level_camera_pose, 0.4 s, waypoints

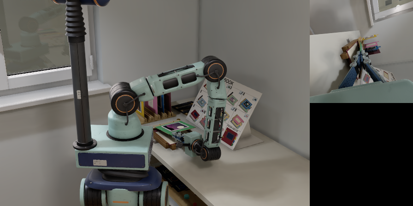R 90 871 1751, -46 14 88, -7 -99 12, 1. Base. Camera 954, 0 37 93, 100 1 0
R522718688454514588493401512001 B500500500

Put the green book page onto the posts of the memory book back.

R523724688454513588494401511019
